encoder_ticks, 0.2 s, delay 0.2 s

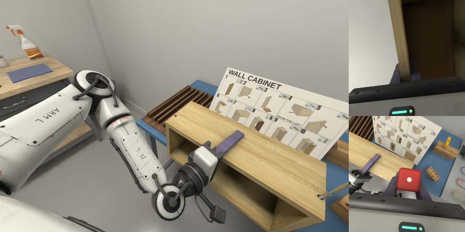R joints 138 60 -87 131 -66 100 -104, 342 -226 344, 43 -2 -90, -4 -100 0, 42. L joints 86 15 -126 128 -29 -89 26, 451 -64 182, 85 -52 0, 0 0 -100, 16. Torso joints 397. Base. Camera 149 27 504, 70 24 -68, 33 -94 0
3623,2728,1060,3541,1292,3190,863,42,3028,2224,611,3509,1722,1031,2341,16,397,0,0,2048

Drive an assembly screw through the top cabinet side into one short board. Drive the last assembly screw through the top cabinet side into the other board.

3618,2729,1054,3552,1284,3186,878,32,3031,2227,609,3512,1718,1036,2342,0,397,0,0,2048
